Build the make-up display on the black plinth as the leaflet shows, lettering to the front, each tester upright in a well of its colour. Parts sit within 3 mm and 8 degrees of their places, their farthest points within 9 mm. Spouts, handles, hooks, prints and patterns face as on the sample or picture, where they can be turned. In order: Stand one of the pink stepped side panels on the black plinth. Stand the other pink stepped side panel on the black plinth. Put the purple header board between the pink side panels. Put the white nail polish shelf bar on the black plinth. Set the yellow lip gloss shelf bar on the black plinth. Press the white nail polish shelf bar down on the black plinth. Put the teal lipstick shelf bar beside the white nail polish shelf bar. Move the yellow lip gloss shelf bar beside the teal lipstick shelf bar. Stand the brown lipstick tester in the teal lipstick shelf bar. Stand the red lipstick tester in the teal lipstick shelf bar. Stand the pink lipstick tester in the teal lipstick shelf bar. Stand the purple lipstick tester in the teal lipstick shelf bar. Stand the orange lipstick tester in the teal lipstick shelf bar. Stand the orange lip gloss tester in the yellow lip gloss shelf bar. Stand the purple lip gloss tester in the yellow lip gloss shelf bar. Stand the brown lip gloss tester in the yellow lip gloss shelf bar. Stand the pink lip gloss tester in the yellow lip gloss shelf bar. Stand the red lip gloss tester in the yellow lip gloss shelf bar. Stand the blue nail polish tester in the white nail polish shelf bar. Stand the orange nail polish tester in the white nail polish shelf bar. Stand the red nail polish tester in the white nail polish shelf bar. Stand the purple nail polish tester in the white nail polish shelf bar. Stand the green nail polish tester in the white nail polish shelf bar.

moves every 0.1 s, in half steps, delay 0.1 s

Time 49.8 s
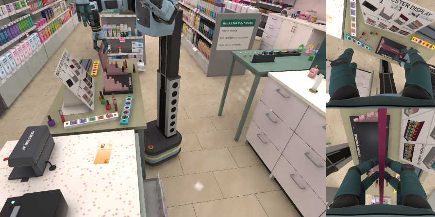C536 R404619570510599502402510483001t519492630i519509630m481509630r481492630e382558644 L401563527500600500447500585112t519566631i519434631m481434631r481566631e475520507

R500512500
R500512500
R498510502
hold
hold
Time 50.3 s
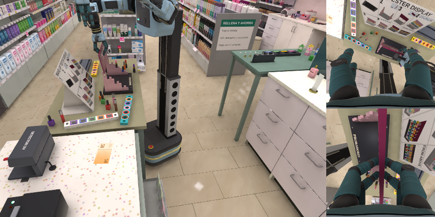C536 R403621570510599502402510482001t519492630i519509630m481509630r481492630e383559644 L401563527500600500447500585112t519566631i519434631m481434631r481566631e475520507

hold
hold
R504500500t500526484i500458463m500459465
R504504500
R504508498500498500500
R502510500
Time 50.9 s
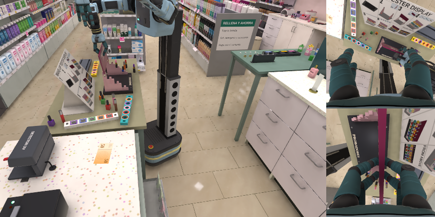C536 R403622570510599502402510483001t519492630i519509630m481509630r481492630e383559644 L401563527500600500447500585112t519566631i519434631m481434631r481566631e475520507

R502512500
R504512500
R504514500
R504516500
R504516500
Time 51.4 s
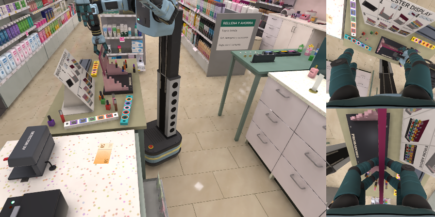C536 R403625570510599502402510482001t519492630i519509630m481509630r481492630e383561643 L401563527500600500447500585112t519566631i519434631m481434631r481566631e475520507

R504518498
R504518498
R504520498498500502500
R506522496
R508524496498500504500
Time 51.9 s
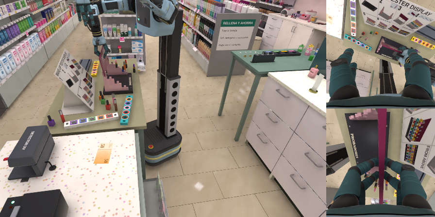C536 R403627571510600502402510482001t519492630i519509630m481509630r481492630e383562643 L402563528500600500448500585112t519566631i519434631m481434631r481566631e474520507

R508524496498500508500
R510524498498500512500
R510520498498500514500
R512518502496500514500e502496490
R510514504496500512500
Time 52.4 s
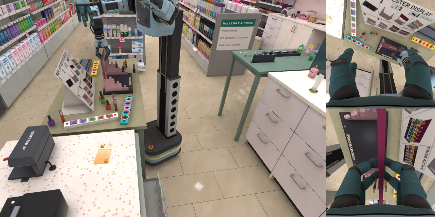C536 R405631570503600501402503482001t519492630i519509630m481509630r481492630e383563642 L401563527500600500447500585112t519566631i519434631m481434631r481566631e474520507

R508512506
R506514506
R504518504500500502500
R502520504
R500516504t500528481i500459466m500460467
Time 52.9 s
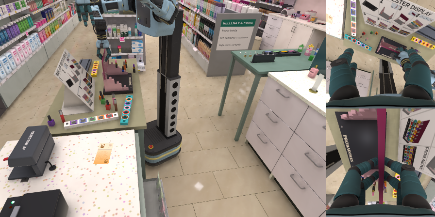C536 R406632570498600499402498482001t519492630i519509630m481509630r481492630e383562642 L402563527500600500447500585112t519566631i519434631m481434631r481566631e475520507

R500512504
R500508504
R500504504
R500500504
R502498504
R502498504
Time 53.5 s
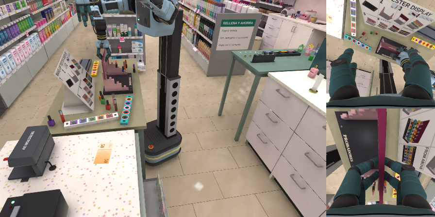C536 R405632570498600500402498482001t519492630i519509630m481509630r481492630e383562642 L402563527500600500447500585112t519566631i519434631m481434631r481566631e474520507

hold
hold
Rt500517491i500474484m500475485r500526484
R502496504t500502499i500497499m500497499r500503499
Rt500498500i500502500m500502500r500498500
Rt500496500i500504500m500503500r500496500
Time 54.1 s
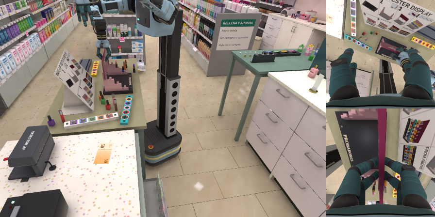C536 R406631570498600500402498482003t519491630i519511631m481511631r481491631e383562642 L402563527500600500447500585112t519566631i519434631m481434631r481566631e475520507

Rt500491500i500508500m500508500r500491500
R500496502t500490501i500509500m500510500r500489500
R502484502i500506500m500507500r500492500
R502466500r500496500
R502440502t500499500
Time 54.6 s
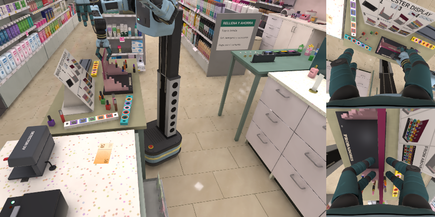C536 R405630570498600500402498482023t519480631i519520631m481520631r481480631e383561642 L401563527500600500447500585112t519566631i519434631m481434631r481566631e475520507

R496418504
R475414521
R449422538
R424446557e495472574
R404470569e499478584
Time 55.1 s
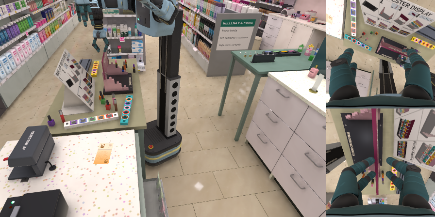C536 R400615574498600499402498482024t519480631i519520631m481520631r481480631e382556647 L402563527500600500447500585112t519566631i519434631m481434631r481566631e475520507

R397496576e503490582
R395514578e505506582
R400528571e508514570
R410536565
R430536552
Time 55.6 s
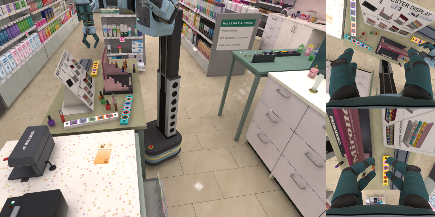C536 R379616588499600499402499482024t519480631i519520631m481520631r481480631e383554664 L401563527500600500447500585112t519566631i519434631m481434631r481566631e475520507

R451528538
R473516523
hold
R498502504
hold
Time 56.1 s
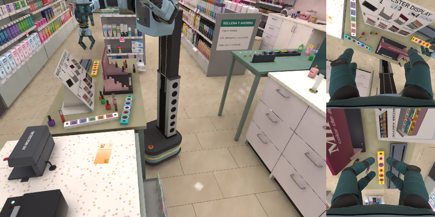C536 R371620595498600500402498482024t519480631i519520631m481520631r481480631e384556670 L401563527500600500447500585112t519566631i519434631m481434631r481566631e475520507

hold
B500500499
B498503491
B494507476
B490513459
B487517446
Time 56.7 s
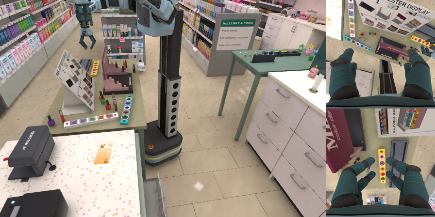C536 R372621600499600500401499487024t519480631i519520631m481520631r481480631e388556673 L399563531500600500451500587112t519566631i519434631m481434631r481566631e473520507

B485520436
B484521432
B484521433
B486519439
B488516449
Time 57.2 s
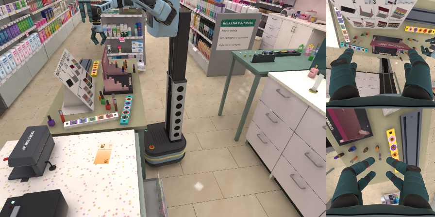C536 R386620624498600500401498511024t519480631i519520631m481520631r481480631e416556691 L396562551500600500474500596112t519566631i519434631m481434631r481566631e461520510

B492511462
B495506479
hold
hold
hold
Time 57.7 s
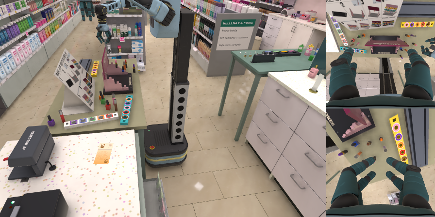C536 R392620632498600500402498520024t519480631i519520631m481520631r481480631e432556698 L395563558500600500483500599112t519566631i519434631m481434631r481566631e455520513

hold
hold
hold
L507498484t500488500i500512500m500512500r500488500
L509500468500498500500
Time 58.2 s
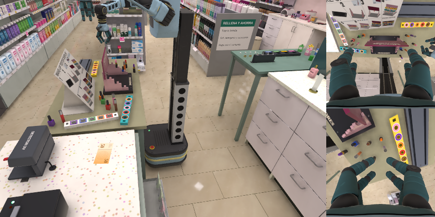C536 R392620632498600500402498520024t519480631i519520631m481520631r481480631e432556698 L395563558500600500483500599112t519566631i519434631m481434631r481566631e456520512

L512522440t500489500i500511500m500511500r500489500
L517546415500496500500t500489499i500510499m500510499r500490499
L523572399500496500500t500489500i500511500m500511500r500489500
L524586391500494500500t500489500i500511500m500511500r500489500
L524594389t500488500i500512500m500512500r500488500
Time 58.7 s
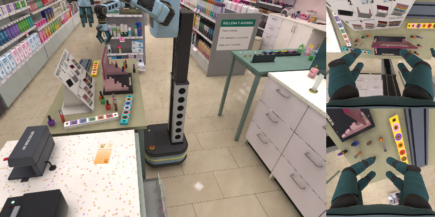C536 R392620633498600500402498520024t519480631i519520631m481520631r481480631e432556698 L397570544500600500481500598078t519546631i519452631m481452631r481548631e460523503

L524598391500494500500t500495500i500511500m500511500r500489500e544544432
L524598395t500495500i500504500m500504500r500496500
L524600397500494500500t500497500i500505500m500505500r500495500
L524600395t500495499i500506499m500506499r500494499
L522600395498494500500t500485498i500523496m500523496r500477496
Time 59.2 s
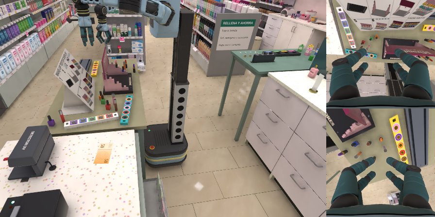C536 R392620632498600500402498520024t519480631i519520631m481520631r481480631e432556698 L402591522500600501477499597058t519537631i519463631m481463631r481537631e469533488

L522598393t500494499i500508499m500508499r500492499
L522598395498494500500t500503501i500497501m500497501r500503501
L522598395
L522598395500494500500e529538479
L522598395t500502500i500496500m500496500r500504500e525536483
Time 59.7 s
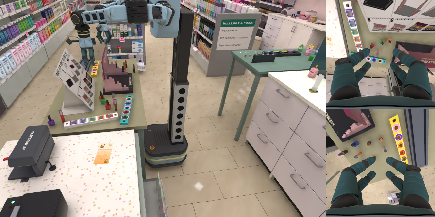C536 R392620632498600500402498520024t519480631i519520631m481520631r481480631e432556698 L405611501500600500474500596050t519534631i519468631m481468631r481532631e478543480

L524600395498494502500e518534487
L524602397
L523604401498494502500
L521606405
L519612411498494502500
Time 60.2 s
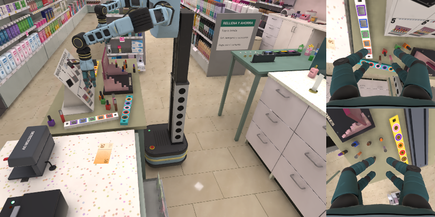C536 R392620632498600500402498520024t519480631i519520631m481520631r481480631e432556698 L410632479500600501470499595054t519535631i519465631m481465631r481535631e482550477

L515618421
L514624431498494502500
L510626448
L509622462498496502500
L505602478498496502500
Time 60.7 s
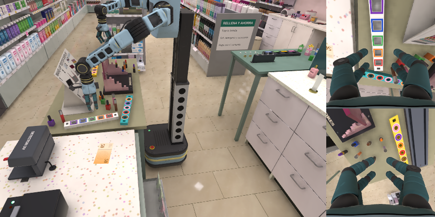C536 R392620632498600500402498520024t519480631i519520631m481520631r481480631e432556698 L412657464500600501467499594054t519535631i519465631m481465631r481535631e477561480

L504578492
L500546500
hold
hold
hold
